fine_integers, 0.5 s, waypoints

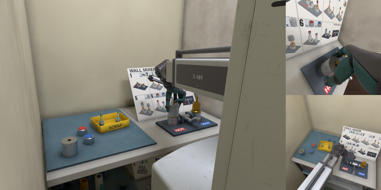R 641 -164 102, -1 1 -100, 44 -90 -1, 68, tips 15 6 122, 24 89 123, 7 89 123, -8 31 76, -18 31 67. Base. Camera -147 353 433, 88 -39 -28, -40 -92 2
64138,-16394,10206,-30511,-7039,124,6792,1499,596,12201,2368,8895,12289,662,8882,12328,-837,3116,7553,-1784,3131,6675,0,0,0

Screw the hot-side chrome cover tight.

63955,-16313,10206,-23536,-20676,0,6834,1589,613,12202,2338,8985,12290,663,8883,12328,-837,3116,7753,-1786,3249,7120,-17,30,1
